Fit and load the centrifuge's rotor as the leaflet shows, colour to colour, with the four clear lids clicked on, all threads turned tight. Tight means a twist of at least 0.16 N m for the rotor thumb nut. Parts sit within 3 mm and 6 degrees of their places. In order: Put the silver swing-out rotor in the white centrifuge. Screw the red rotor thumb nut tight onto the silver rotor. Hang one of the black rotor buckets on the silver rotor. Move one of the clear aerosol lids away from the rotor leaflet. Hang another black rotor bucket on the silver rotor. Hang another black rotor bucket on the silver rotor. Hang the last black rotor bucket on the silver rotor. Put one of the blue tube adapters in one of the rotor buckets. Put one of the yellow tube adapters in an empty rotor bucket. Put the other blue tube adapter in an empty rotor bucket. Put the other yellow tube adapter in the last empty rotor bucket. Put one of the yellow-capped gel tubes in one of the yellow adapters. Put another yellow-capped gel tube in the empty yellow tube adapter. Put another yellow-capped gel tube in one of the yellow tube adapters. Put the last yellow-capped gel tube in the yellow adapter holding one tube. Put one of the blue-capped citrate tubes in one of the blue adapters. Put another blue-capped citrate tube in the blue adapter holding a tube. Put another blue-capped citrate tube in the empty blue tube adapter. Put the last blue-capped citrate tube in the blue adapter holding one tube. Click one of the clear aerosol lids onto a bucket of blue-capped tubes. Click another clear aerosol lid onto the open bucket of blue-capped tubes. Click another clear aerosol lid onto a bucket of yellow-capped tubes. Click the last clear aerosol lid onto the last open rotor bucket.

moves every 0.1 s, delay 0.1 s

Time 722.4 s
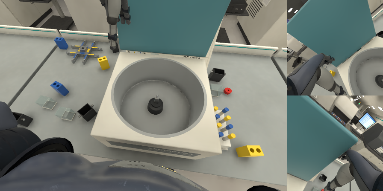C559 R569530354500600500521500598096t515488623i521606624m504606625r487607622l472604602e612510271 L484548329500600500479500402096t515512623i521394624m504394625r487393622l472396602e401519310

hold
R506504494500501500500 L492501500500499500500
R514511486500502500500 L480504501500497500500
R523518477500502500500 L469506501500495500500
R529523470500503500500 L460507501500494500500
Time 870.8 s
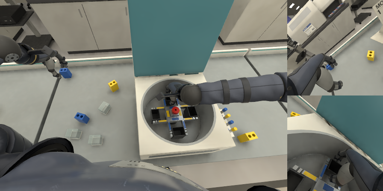C559 R534636328500600500491500600042t514520624i524576625m506576626r490543556l478542551e609555288 L406605348500600499504499400052t515487625i523420626m506420626r490460566l479461560e364547254

R509473495t501495500i500505500m500505499r500497504l500499503 L468517536501495500500
R519468490500501500500i500502500m500503500r500498506l501498505e519476482 L467517536500496500500
R530467484499502500500i500499500m500499500l500499504e527474471 L468517536500496501500
R538469481499502500500e533477460 L468518536501497501500
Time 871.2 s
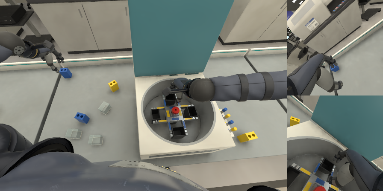C559 R540623325500600500492500600051t515514624i524580625m507581625r490540561l478540555e615548283 L392613364500600499512499401052t515487625i523420626m506420626r490460566l479461560e365549265

R541471480500503500500m500499500r500500502l500500502e535482452 L469520536501497500500
R543471482500505500500r500500502e531486448 L470521536501497500500
R545473486499507500500r500500502l500500502e527490446 L470523536501497501500
R547475492499510500500r500500502e521494448 L471525535
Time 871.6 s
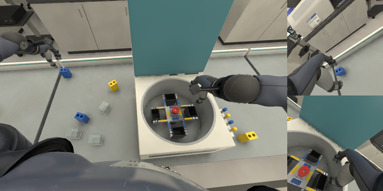C559 R558610318499600500499500600050t515514624i524579625m506579625r490540564l478540558e629540263 L378622380501600499516499401052t515487625i523420626m506420626r490460566l479461560e369554278

R549479498500514500500r500500502l501500501e515497454 L475526532501498501500
R550482502500516499500 L479525526
R551484500499516499500l501499501 L487523516
R552487494499515500500 L495521506
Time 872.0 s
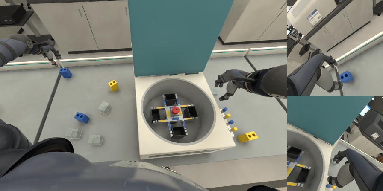C559 R580601316499600500520500598050t515514624i524579625m506579625r490540566l479540559e636539242 L368633392500600500518500402052t515487625i523420626m506420626r490460566l479461560e376560291

R550491484500512500500 L499513501
R547494475500508499500 L500505499
R544497468500505499500
R541499464 L500500500
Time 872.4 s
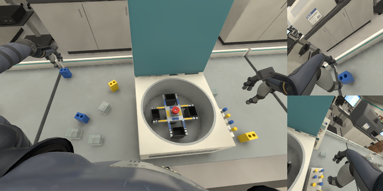C559 R601597309500600500535500594050t515514624i524579625m506579625r490540566l479539560e639546221 L368638393500600500518500402052t515487625i523420626m506420626r490460566l479461560e379563294

R536500465
R533500468e483529452
R526501474
R519502481
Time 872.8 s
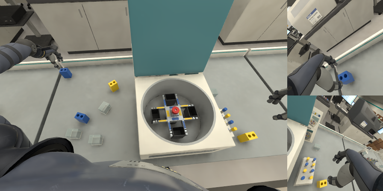C559 R617598294500600500536500593050t515514624i524579625m506579625r490540566l479539560e633559196 L367638394500600500518500402052t515487625i523420626m506420626r490460566l479461560e379564294

R511502489 L500501500
hold
hold
hold
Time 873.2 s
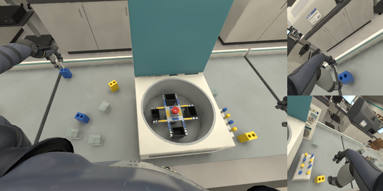C559 R621598290500600500536500593050t515514624i524579625m506579625r490540566l479539560e630564189 L368638393500600500518500402052t515487625i523420626m506420626r490460566l479461560e379564294

hold
L501513496500504499500
L501526493499508499500
L500528495499507500500
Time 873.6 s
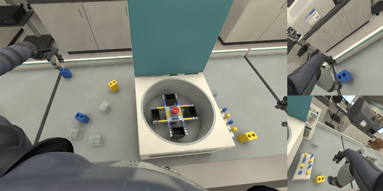C559 R620598290500600500536500593050t515514624i524579625m506579625r490540566l479539560e629563189 L368644392500600499513499401052t515487625i523420626m506420626r490460566l479461560e379566295

L500521499500503500500
L500512500
L501504500
hold
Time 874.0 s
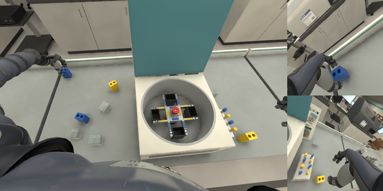C559 R620598290500600500536500593050t515514624i524579625m506579625r490540566l479539560e630563189 L368650391500600499510499400052t515487625i523420626m506420626r490460566l479461560e381570296

hold
hold
L499502500t500495500i500505500m500505500
L499503500501500500500t500488500i500512500m500513500
Lt500488500i500512500m500513500
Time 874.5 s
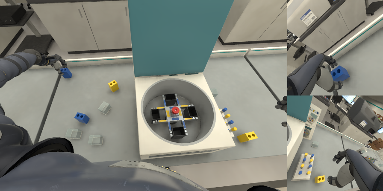C559 R620598290500600500536500593050t515514624i524579625m506579625r490540566l479539560e630563189 L368650391500600499510499400050t515486625i523421626m506421626r490460566l479461560e382570296

Lt500489500i500513500m500513500
Lt500494500i500507499m500507499
Lt501495498i500503498m500503498
Lt502483495i499506497m499506496r500500498l500500498
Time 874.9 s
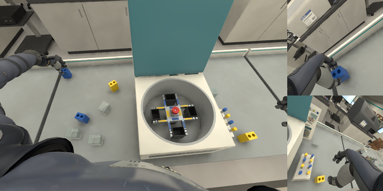C559 R620598290500600500536500593050t515514624i524579625m506579625r490540566l479539560e630563189 L368651392500600500510500400029t515478625i524434626m507434627r490460566l479461560e381570296

Lt503474491i498510496m499510495r500500497l501500497
Lt502474492i498512497m499511496r500500497
Li498513496m500513495r500500497l501499497
L501498500r500500497
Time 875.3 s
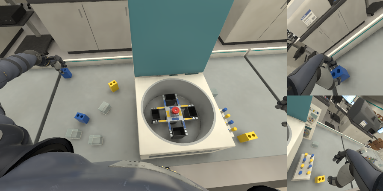C559 R620598290500600500536500593050t515514624i524579625m506579625r490540566l479539560e630563189 L368651391500600500510500400027t515475624i523433625m506433625r490460563l479461557e382570296

L500491500r500500497l500500498
L500482500t502475492r500500497l500500498
L500471499e490483494
L501462499i499513497r500499497l500499498e489479491
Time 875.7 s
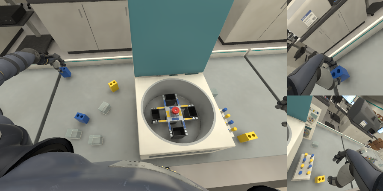C559 R620598290500600500536500593050t515514624i524579625m506579625r490540566l479539560e630563189 L368647391500600500510500400027t515475624i523433625m507433625r490460559l479460554e380568295

L506455496e487478486
L514453493500499500500
L524460486r499499499l500499499
L533468481500499500500
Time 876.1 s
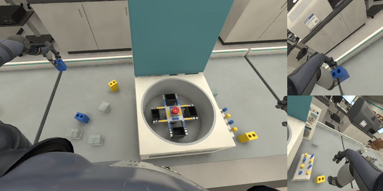C559 R620598290500600500536500593050t515514624i524579625m506579625r490540566l479539560e630563189 L371628390500600500511500401027t515475624i524433625m507433625r490459557l479459552e375558289

L540475478499498500500
L543480477499498499500r500498499
L545485476500498499500
L545488475
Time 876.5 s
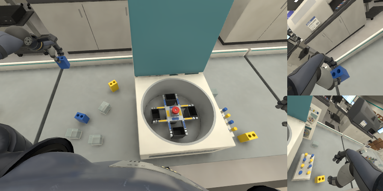C559 R620598290500600500536500593050t515514624i524579625m506579625r490540566l479539560e630563189 L387617381500600500513500401027t515475624i524433626m507433625r490458556l478459551e370554280

L545489475499499500500
L546489476499498500500
L546490476
L546490475499499499500
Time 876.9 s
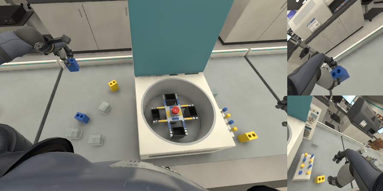C559 R620598290500600500536500593050t515514624i524579625m506579625r490540566l479539560e630563189 L407611370499600501516501401027t515475624i524433626m507433625r490457556l478459551e369553277

L545490475
L545489476
L546489476e507501518
L546489476e509498522
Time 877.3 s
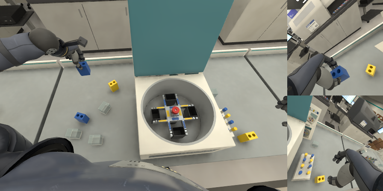C559 R620598290500600500536500593050t515514624i524579625m506579625r490540566l479539560e630563189 L429606358500600500517500401027t515475624i524433626m507433625r490457556l478459551e371553282

L545488477500501500500e514501526
L545488477e517503530
L545488476499502500500
L545487477499503500500
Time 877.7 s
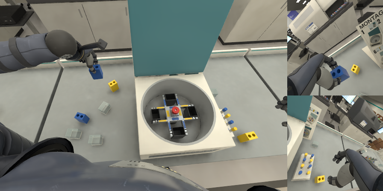C559 R620598290500600500536500593050t515514624i524579625m506579625r490540566l479539560e630563189 L446602349500600501516501401027t515475624i524433626m507433625r490457556l478459551e376554291

L546488478499503500500
L547488479500503500500
L548489480500503500500e544497541
L549491483e549494540
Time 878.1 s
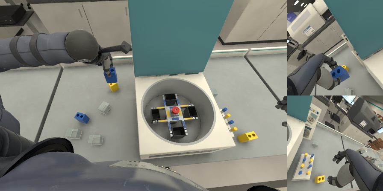C559 R620598290500600500536500593050t515514624i524579625m506579625r490540566l479539560e630563189 L467596339500600500512500401027t515475624i524433626m507433625r490457556l478459551e389555308

Re500497500 L550492485499502500500e552484536
L551493487e553471531
L551495490e557463524
L552497493500501499500e556463517
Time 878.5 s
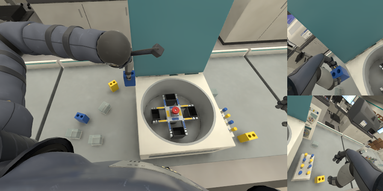C559 R620598290500600500536500593050t515514624i524579625m506579625r490540566l479539560e630563189 L488593332500600500509500400027t515475624i524433626m507433625r490457556l478459551e412548323

L552499495e556466510
L552500498500500500500e557478507
L551503500e554494505
L551507500e553504502
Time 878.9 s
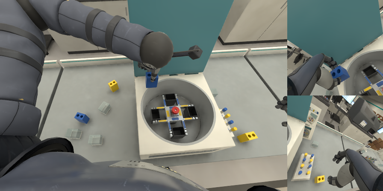C559 R620598290500600500536500593050t515514624i524579625m506579625r490540566l479539560e630563189 L511593330500600500509500400027t515475624i524433626m507433625r490457556l478459551e437534329

L547517500500500499500e548511500
L539526500
L523534500
L509538500
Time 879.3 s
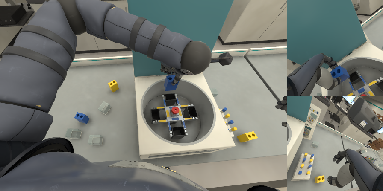C559 R620598290500600500536500593050t515514624i524579625m506579625r490540566l479539560e629563189 L533601330500600500509500400027t515475624i524433626m507433625r490457556l478459551e460541329

L500533500
L498524500e503512500
L499513500
L500505500
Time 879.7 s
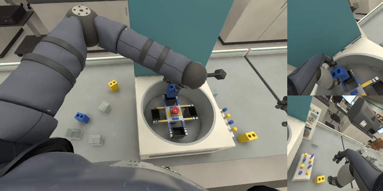C559 R620598290500600500536500593050t515514624i524579625m506579625r490540566l479539560e630563189 L534614330500600500509500400027t515475624i524433626m507433625r490457556l478459551e462546329

L500501500
L499500500500499500500
hold
hold
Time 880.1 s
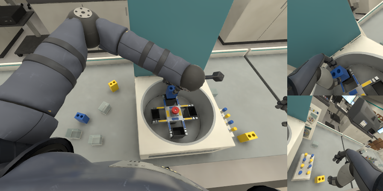C559 R620598290500600500536500593050t515514624i524579625m506579625r490540566l479539560e629563189 L534615330500600500510500400027t515475624i524433626m507433625r490457556l478459551e462547330

hold
L500501500
L500503500500501499500
L500503500
L500503500501500499500
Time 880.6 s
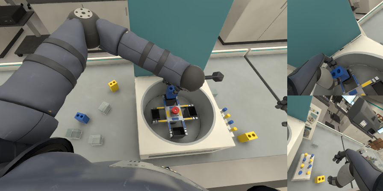C559 R620598290500600500536500593050t515514624i524579625m506579625r490540566l479539560e629563189 L534616330501600500509500400027t515475624i524433626m507433625r490457556l478459551e462548330

L500504500501500499500
L500505499
L499505500
L500505500t503475492i498513496m499512496
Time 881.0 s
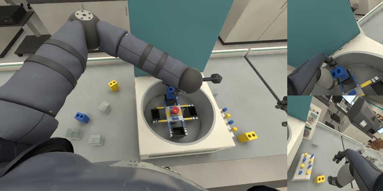C559 R620598290500600500536500593050t515514624i524579625m506579625r490540566l479539560e630563189 L534618330502600501509501400027t515475624i524433626m507433625r490457556l478459551e462549330

L500505500
L500505500
L500505500
L500505500
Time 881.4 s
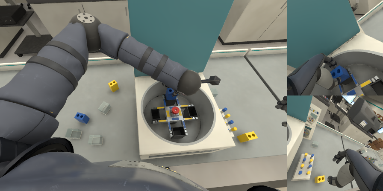C559 R620598290500600500536500593050t515514624i524579625m506579625r490540566l479539560e630563189 L534620330502600501509501400027t515475624i523433625m506433626r490457556l478459551e462550330

L499505500
L499505500
L500505500
L500505500
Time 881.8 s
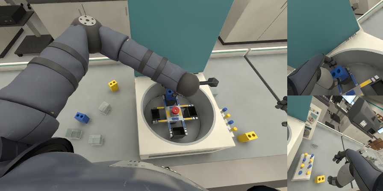C559 R620598290500600500536500593050t515514624i524579625m506579625r490540566l479539560e630563189 L534623330502600501509501400027t515475624i523433625m506433626r490457556l478459551e462552330

L500505499
L500505500
L500505500
L500505500
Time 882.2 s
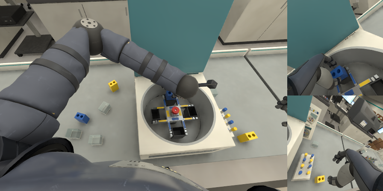C559 R620598290500600500536500593050t515514624i524579625m506579625r490540566l479539560e630563189 L534625330502600501509501400027t515475624i523433625m506433626r490457556l478459551e462553329

L500505500e501499500
L499505500
L500505499
L500505499
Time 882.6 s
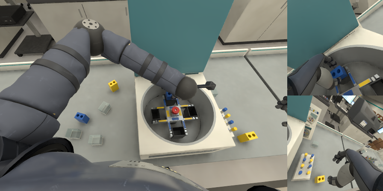C559 R620598290500600500536500593050t515514624i524579625m506579625r490540566l479539560e630563189 L534627330502600501509501400027t515475624i523433625m506433626r490457556l478459551e463554329

L500505500
L499505500
L499505500
L500505500
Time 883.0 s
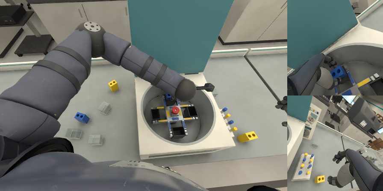C559 R620598290500600500536500593050t515514624i524579625m506579625r490540566l479539560e630563189 L534629330502600501509501400027t515475624i523433625m506433626r490457556l478459551e463555329

L500505500
L500505500
hold
hold
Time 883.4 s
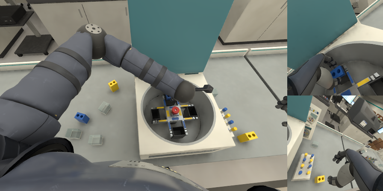C559 R620598290500600500536500593050t515514624i524579625m506579625r490540566l479539560e630563189 L534631330502600501509501400027t515475624i523433625m506433625r490457556l478459551e464557329

L500503500499500500500
hold
L499503499t502481495i499510497m499509497
L499501498t501493499i500503499m500503499
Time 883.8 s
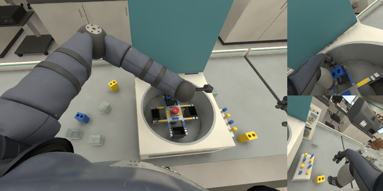C559 R620598290500600500536500593050t515514624i524579625m506579625r490540566l479539560e630563189 L534631330502600501509501400027t515475624i523433625m506433625r490457556l478459551e464557329

L500499497t500501500i500499500m500499500
L500498497t500502500i500498500m500498500
L500495497t500503500i500497500m500497500
L500487498t500504500i500497500m500497500
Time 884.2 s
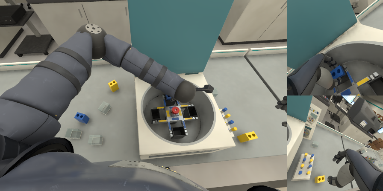C559 R620598290500600500536500593050t515514624i524579625m506579625r490540566l479539560e630563189 L534631329502600501509501400031t515477624i524431626m506431625r490457556l478459551e464556329

L500478499t500510500i500489500m500488500r500502504l500501502
L499467500t500508500i500491500m500490500r500501503l501502506e496479502
L495459499500499500500r500502507e494473501
L482459495500494499500r500501504l500500502e485476502
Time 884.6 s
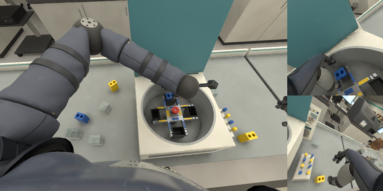C559 R620598290500600500536500593050t515514624i524579625m506579625r490540566l479539560e630563189 L534622329502600501509500400049t515485624i524421626m506421626r490458559l478460554e462551330

L468465492500489498500r500500503l500500502e475483503
L457477491500486498500r500500502e469487503
L450489492500485498500r500500502l501501503e467488501
L447497497501487498500r500500502e460492500
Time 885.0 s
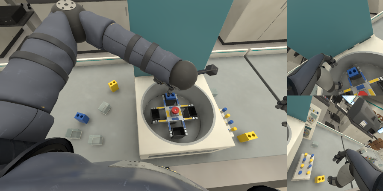C559 R620598290500600500536500593050t515514624i524579625m506579625r490540566l479539560e630563189 L519606325505600502526500403053t515487624i524420626m506419625r490459564l478461558e449541331

L446501503501490499500r500500502e452498498
L445504508500493499500r500501501e444501494
L446506511500495499500e442502489
L447508514500497499500e440502483
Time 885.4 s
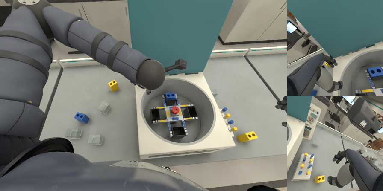C559 R620598290500600500536500593050t515514624i524579625m506579625r490540566l479539560e629563189 L496607327508600503539500408053t515487624i524420626m506419625r490460566l479461560e425541328

L448509516500498499500e438504477
L449508518501499499500e439504471
L450510519501499499500e442506466
L451511522501497499500e448506464
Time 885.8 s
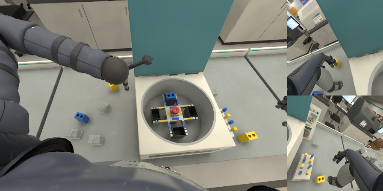C559 R620598290500600500536500593050t515514624i524579625m506579625r490540566l479539560e630563189 L476610334509599504541500409053t515487624i524420626m506419625r490460566l479461560e405542320

L454512525501496499500
L460514531501493498500
L467517536501490498500
L480520539502487498500
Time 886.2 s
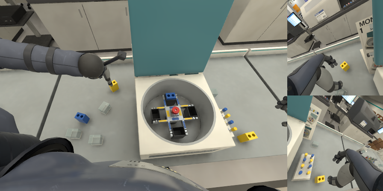C559 R621598290500600500536500593050t515514624i524579625m506579625r490540566l479539560e630563189 L456616345512599506547500412053t515487624i524420626m506419625r490460566l479461560e386546305

L493525538502486498500e517508517
L500532527502489499500e519509520
L501536515501494499500
L500532505501497499500
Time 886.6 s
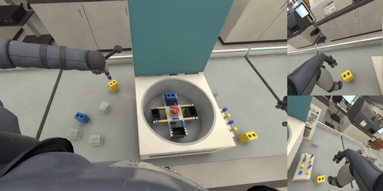C559 R620598290500600500536500593050t515514624i524579625m506579625r490540566l479539560e630563189 L451626360513599510562500421053t515487624i524420626m506419625r490460566l479461560e390549309

L499524500
L500514499
L501506500
hold
